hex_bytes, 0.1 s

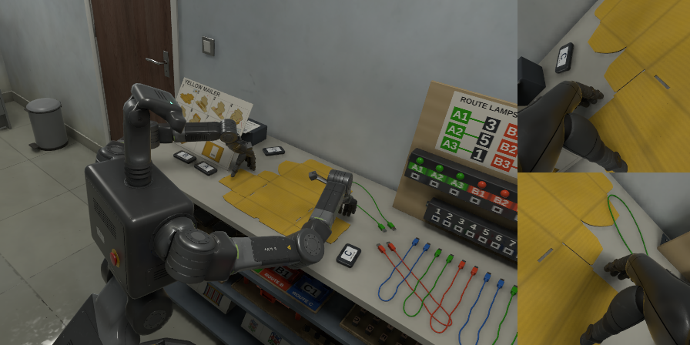R 340 923 1154, -7 99 -11, 56 13 82, 96, tips 15 -12 123, 21 106 124, 4 106 125, -13 107 122, -28 104 102. L -2 926 1436, -9 99 -9, -69 -12 -71, 96, tips 15 12 123, 21 -106 124, 4 -106 125, -13 -107 122, -28 -104 102. Base. Camera 1805, 4 54 84, 100 -7 0

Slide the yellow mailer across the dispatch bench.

8097B782680080080000080080080080080080080080080080080080080080080080D84B823800800800000800800800800800800800800800800800800800800800800800800
